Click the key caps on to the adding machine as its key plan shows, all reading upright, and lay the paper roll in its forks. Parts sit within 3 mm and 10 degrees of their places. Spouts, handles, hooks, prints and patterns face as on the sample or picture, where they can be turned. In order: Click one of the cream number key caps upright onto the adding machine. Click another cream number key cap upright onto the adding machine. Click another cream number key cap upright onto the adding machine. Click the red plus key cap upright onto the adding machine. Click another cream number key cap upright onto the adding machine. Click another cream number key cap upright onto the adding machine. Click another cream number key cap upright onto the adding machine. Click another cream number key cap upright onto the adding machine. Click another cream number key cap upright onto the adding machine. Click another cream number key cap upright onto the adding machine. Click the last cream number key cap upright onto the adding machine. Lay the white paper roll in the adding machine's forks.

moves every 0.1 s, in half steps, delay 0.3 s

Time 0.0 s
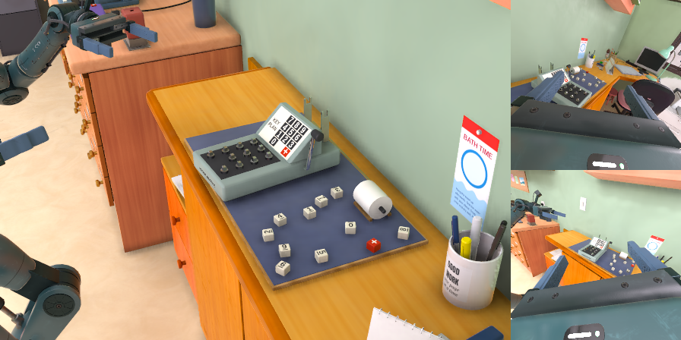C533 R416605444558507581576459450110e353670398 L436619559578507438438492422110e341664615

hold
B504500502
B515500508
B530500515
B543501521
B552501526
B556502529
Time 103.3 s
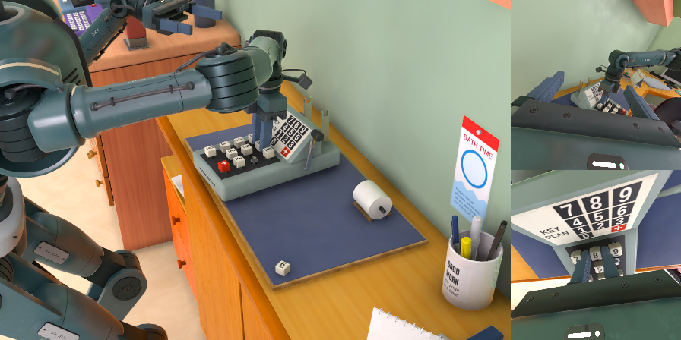C533 R497672541490599496544501410022e486601473 L471619586587507452452492412110e368665626

R501476478504496493500
R506490460507492487508
R508498440510490482500
R510500424512488480500
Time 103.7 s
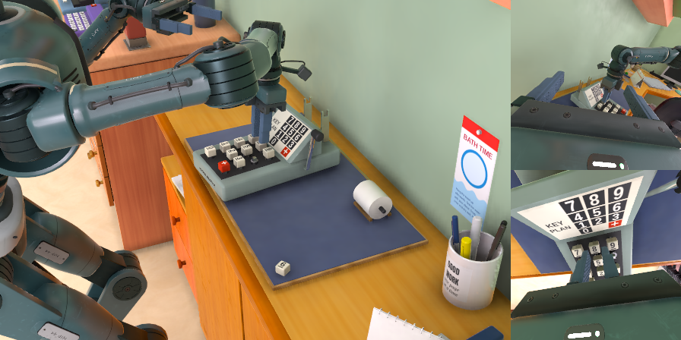C533 R497667540492600496545500411022e486598471 L471619586587507452452492412110e368665626

R510502412512486480500
R511504408512486480500
R509508406512488480500
R510510404512488482500
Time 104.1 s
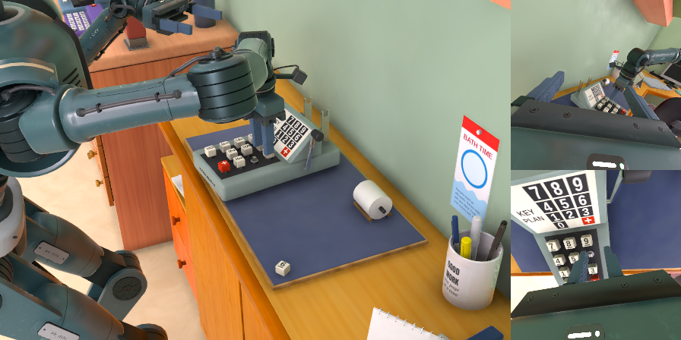C533 R499666526506600505553501415030e486595454 L471619586587507452452492412110e368665626

R511512406514488482500e443518382
R512514404514486481500e430524385
R510516404514486482500e417532389
R510518404516488483500
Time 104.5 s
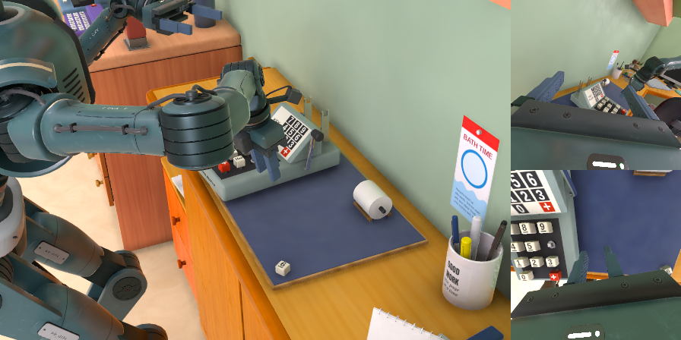C533 R501668505519597516561501421030e478597428 L471619586587507452452492412110e368665626

R512520404516488483500
R511520406516488483500
R510522412516488483500
R508520424515488485500
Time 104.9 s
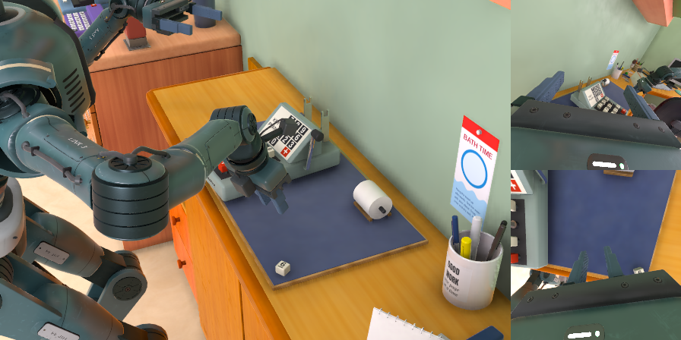C533 R502671487529591528568501427030e460604403 L471619586587507452452492412110e368665626

R507518438517486485500
R505514454515488487500
R504510472510492490500
R501508486506496493500
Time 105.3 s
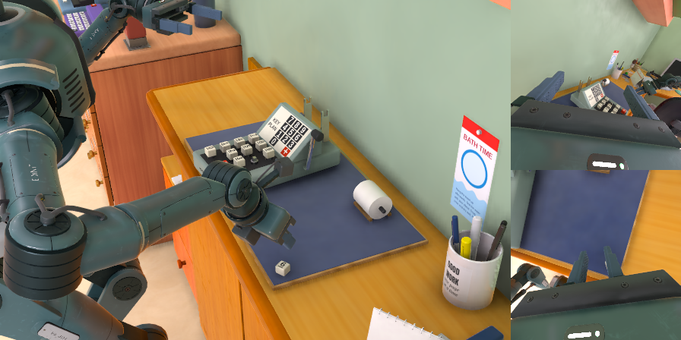C533 R505675466538581545576501434030e437613390 L471619586587507452452492412110e368665627

R501508494503498496500
hold
R500502502
hold
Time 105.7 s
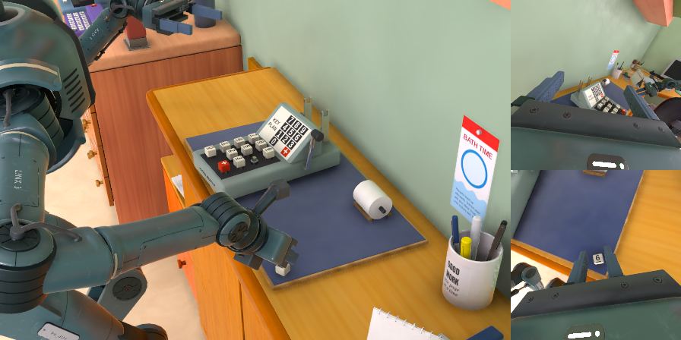C533 R505678461541575552579500438030e428614387 L471619586587507452452492412110e368665627

hold
R500500500
hold
hold
R500502500
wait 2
R500512500
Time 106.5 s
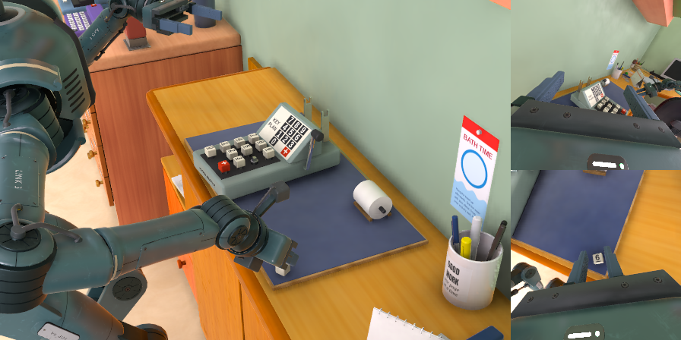C533 R505678461541575552579500439030e428614387 L471619586587507452452492412110e368665627

R500522500
R500524498
R500518498
R500510500
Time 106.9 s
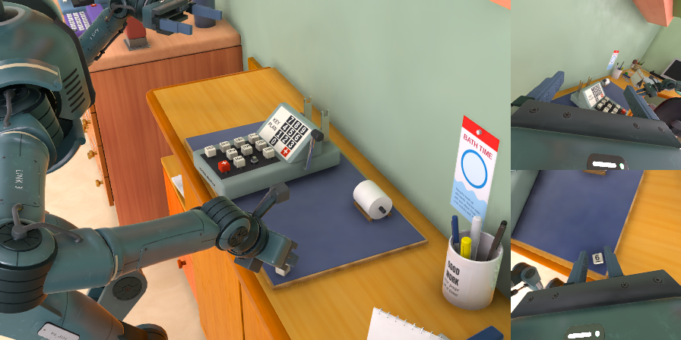C533 R505679461541575552579500439030e428614387 L471619586587507452452492412110e368665627

hold
hold
R500500500500500500491
hold
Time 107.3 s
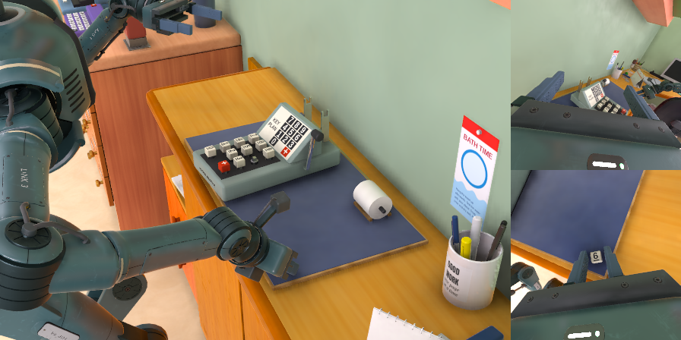C533 R505683461541575553579500439030e430614387 L471619586587507452452492412110e368665627

hold
R500500500500500500491
hold
hold
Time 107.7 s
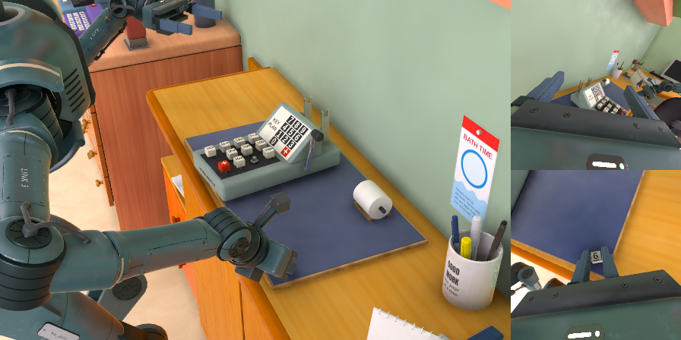C533 R505683461541575552579500439021e430614387 L471619586587507452452492412110e368665627

hold
R500500500500500500492
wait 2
R500482500
R500464502
R499458516500504500500
R495464536500508500500
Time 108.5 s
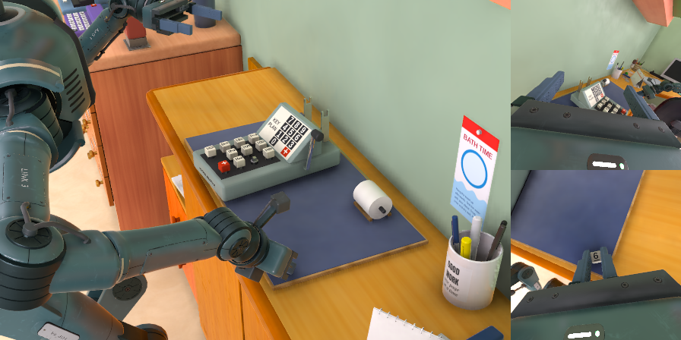C533 R505683461541575552579500439018e430614387 L471619586587507452452492412110e368665627

R492468556500512500500
R489470571500514500500
R486472585500514500500
R487474593502514500500
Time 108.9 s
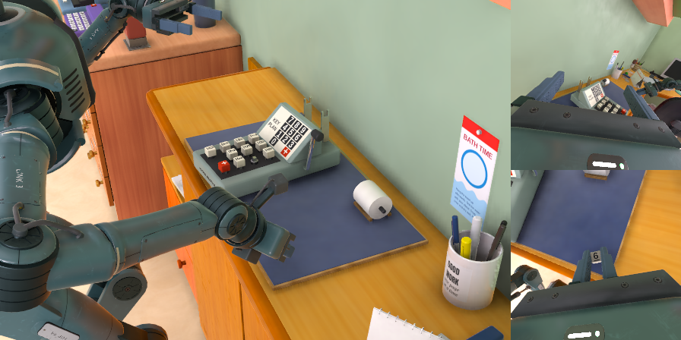C533 R505676463542575552578500437018e429614387 L471619586587507452452492412110e368665627

R486478595502516500500e595478546
R484482595500516500500e602472560
R484484597500514500500e606472577
R486488595502516500500
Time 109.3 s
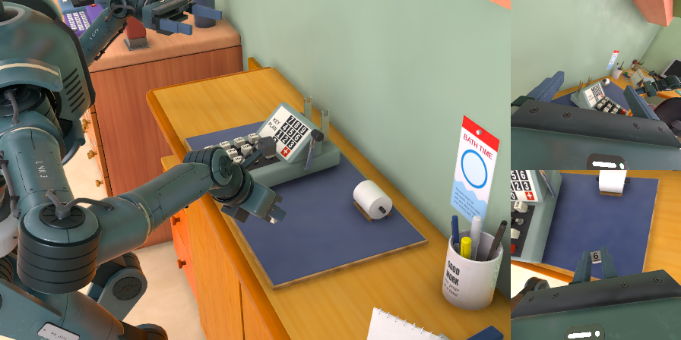C533 R502669483547575547570500429018e443611392 L471619586587507452453492412110e368665627

R486492595502516500500
R484494595500514500500e585492612
R486496589500514500500e570492615
R488498579500514500500e553496609
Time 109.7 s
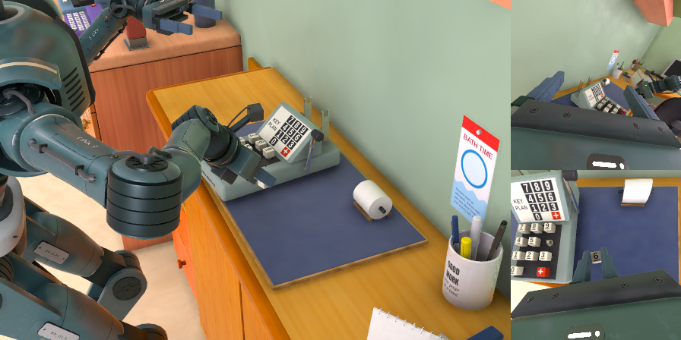C533 R499666501551575542563500423018e466606409 L471619586587507452453492412110e368664626

R488502565502514500500
R492504549502514500500
R495504532500510500500
R496504518500506500500
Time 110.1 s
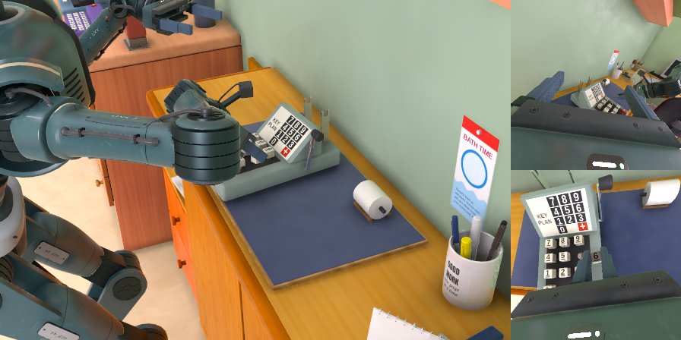C533 R496665523556575535553500415018e482605434 L471619586587507452453492412110e368664626

R499506506
R500506500
hold
R500502500
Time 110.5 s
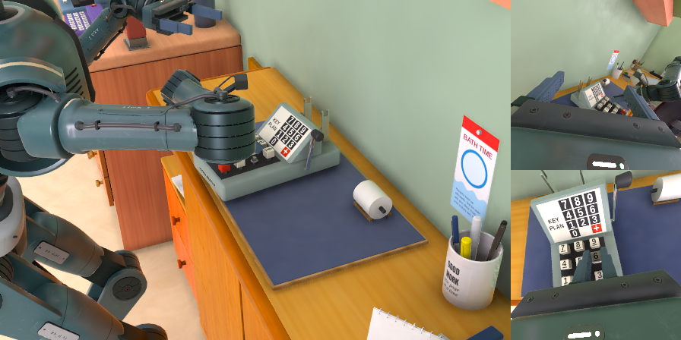C533 R494666531558575530546500411018e486606446 L471619586587507452452492412110e368664626

hold
hold
R500504500
R500510500
R500510500
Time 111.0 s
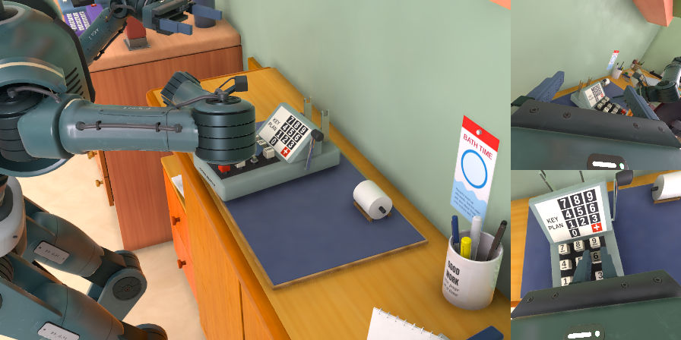C533 R494667531559575530546500411018e486607446 L471619586587507452452492412110e368664626

R500510500
R500512500
R500514500
R500514500
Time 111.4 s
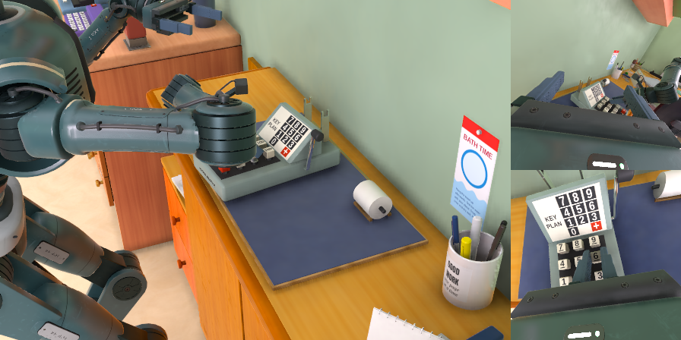C533 R494669531559575530546500411018e486608446 L471619586587507452452492412110e368664626

R500516500
R500518500
hold
R500512500e501500506
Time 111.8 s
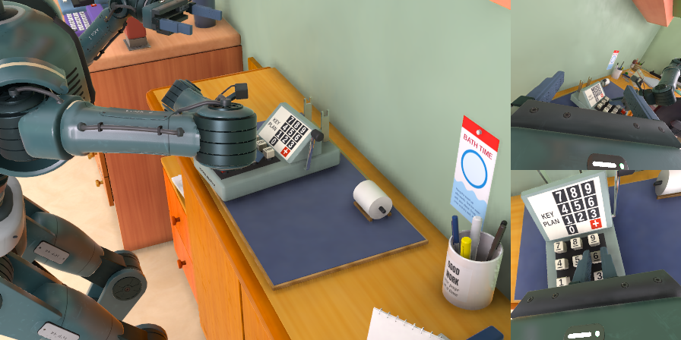C533 R494671531559575531546500411018e486610446 L471619586587507452452492412110e368664626

R500508500e499496506
R500502500500500502500
R500498500
hold
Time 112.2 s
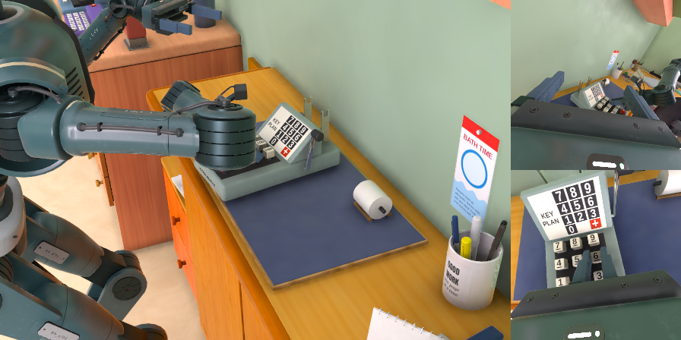C533 R494671531559575530546500411018e486610446 L471619586587507452452492412110e367664626

R500496500
hold
hold
R500496500500500498510
